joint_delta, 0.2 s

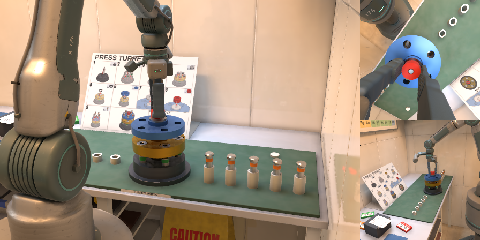R joints -10 14 111 0 55 60, 493 81 193, 0 0 -100, 76 65 0, 39. Torso joints 44. Base. Camera -405 -563 556, 80 50 -34, 53 -85 -1

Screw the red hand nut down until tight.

R510499501497497782491 B500500500
